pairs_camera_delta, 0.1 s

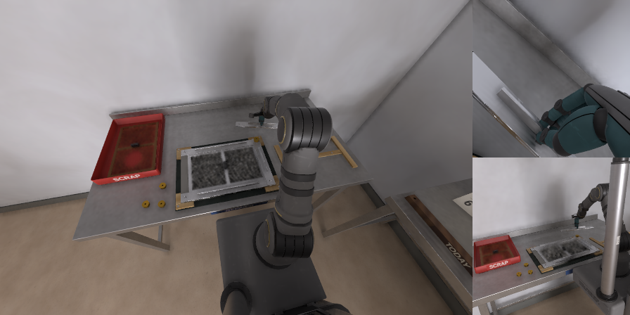R 131 -177 813, -1 58 81, 6 -81 58, 0, tips 13 35 104, 20 45 105, 5 45 105. Base. Head -12 54. Camera 629, 0 -58 -81

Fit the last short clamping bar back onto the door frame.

position x=-41 y=+24 z=-19 rotation rx=+0.0 ry=-7.7 rz=-9.9 thumb thumb_x=+7 thumb_y=+40 thumb_z=-29 index index_x=-6 index_y=-23 index_z=-13 middle middle_x=-2 middle_y=-20 middle_z=-14 | base forward=+0 left=+0 turn_left=+0.0 | head pan=-0.1 tilt=+0.0
